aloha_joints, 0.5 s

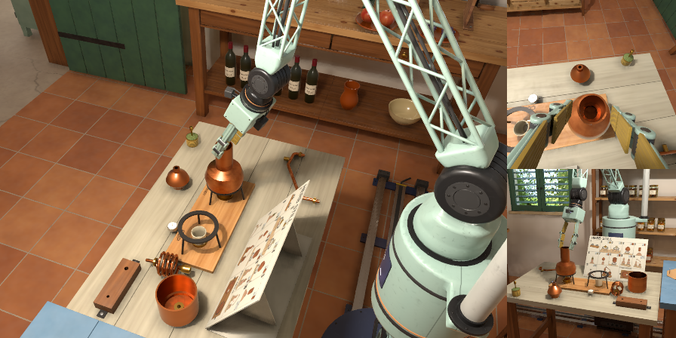R joints 17 36 134 0 -16 0, 687 -198 261, 41 -12 -90, -29 -96 0, 76. Torso joints 220. Camera 281 789 1195, 22 -68 -70, -94 -33 3
[0.293, 0.636, 2.343, -0.005, -0.277, 0.005, 0.43, 0.220]

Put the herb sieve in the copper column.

[0.315, 0.582, 2.312, -0.018, -0.194, 0.013, 0.38, 0.220]
